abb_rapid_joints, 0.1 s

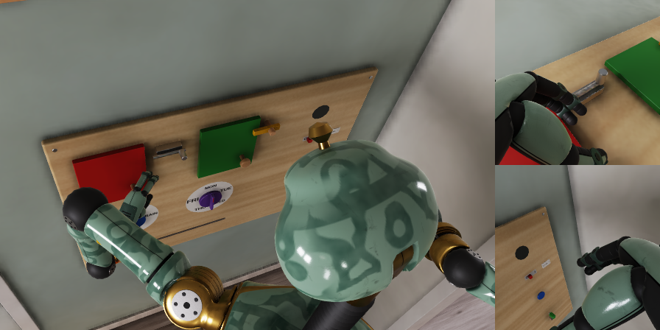R joints 153 57 64 139 79 54 -43, 367 -67 1202, 29 74 -61, 92 -39 -4, 81, tips 13 -10 103, 18 89 104, 3 90 105. L joints 133 72 -42 108 -75 103 -7, 324 409 1001, 90 5 -44, -44 -1 -90, 39, tips 13 -14 105, 19 -66 106, 3 -66 106. Torso joints 742. Camera -184 92 1890, 60 13 -79, 36 -92 12
T_ROB_R: MoveAbsJ [152.7,56.6,64.2,139.1,78.9,53.5,-43.4], vmax, fine, tool0;
T_ROB_R: g_MoveTo 80.6;
T_ROB_R: Set_thumb [12.6,-10.3,103.3];
T_ROB_R: Set_index [17.8,89.0,104.3];
T_ROB_R: Set_middle [3.4,89.6,105.3];
T_ROB_L: MoveAbsJ [132.5,72.0,-41.7,108.0,-75.4,103.4,-6.8], vmax, fine, tool0;
T_ROB_L: g_MoveTo 39.2;
T_ROB_L: Set_thumb [12.8,-13.8,104.5];
T_ROB_L: Set_index [18.6,-65.7,105.7];
T_ROB_L: Set_middle [3.0,-65.6,105.8];
Set_torso [741.6];

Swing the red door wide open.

T_ROB_R: MoveAbsJ [152.7,57.3,64.0,139.1,78.9,53.5,-43.9], vmax, fine, tool0;
T_ROB_L: MoveAbsJ [128.6,85.5,-33.2,90.9,-89.7,100.6,-2.3], vmax, fine, tool0;
T_ROB_L: g_MoveTo 38.3;
T_ROB_L: Set_thumb [13.0,-14.3,105.0];
T_ROB_L: Set_index [17.9,-64.2,105.7];
T_ROB_L: Set_middle [2.9,-65.7,105.8];
